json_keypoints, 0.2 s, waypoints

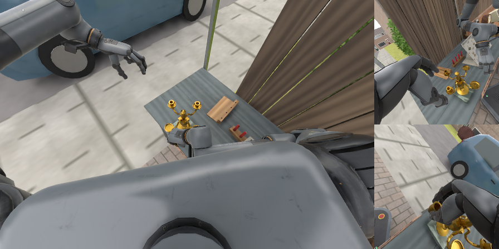R 282 5 222, -1 -2 -100, 58 81 -2, 20, tips 17 29 123, 25 66 124, 6 65 124, -14 43 56. L 553 129 447, -25 -19 -95, 0 98 -20, 67, tips 17 -5 124, 27 -88 125, 6 -88 125, -13 -41 67. Base. Head -11 66. Camera 108 -11 835, 40 -8 -91, -19 -98 0
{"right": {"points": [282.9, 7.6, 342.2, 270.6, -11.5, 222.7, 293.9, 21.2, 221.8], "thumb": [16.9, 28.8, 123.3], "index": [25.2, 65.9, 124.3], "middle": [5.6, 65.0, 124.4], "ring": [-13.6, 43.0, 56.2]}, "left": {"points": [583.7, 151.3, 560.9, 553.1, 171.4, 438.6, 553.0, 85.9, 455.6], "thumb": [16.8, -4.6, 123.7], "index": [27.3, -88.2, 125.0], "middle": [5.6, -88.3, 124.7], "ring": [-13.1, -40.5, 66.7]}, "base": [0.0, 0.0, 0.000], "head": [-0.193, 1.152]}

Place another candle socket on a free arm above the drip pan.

{"right": {"points": [296.3, 21.8, 352.1, 290.4, 7.4, 232.4, 301.8, 30.3, 231.9], "thumb": [17.8, 38.6, 120.7], "index": [25.3, 61.7, 123.3], "middle": [5.6, 59.8, 122.6], "ring": [-13.4, 42.5, 56.4]}, "left": {"points": [584.1, 151.2, 560.9, 553.5, 171.3, 438.6, 553.4, 85.6, 455.7], "thumb": [17.1, -4.6, 123.8], "index": [27.0, -88.4, 125.0], "middle": [5.6, -88.1, 124.7], "ring": [-13.2, -40.5, 66.8]}}
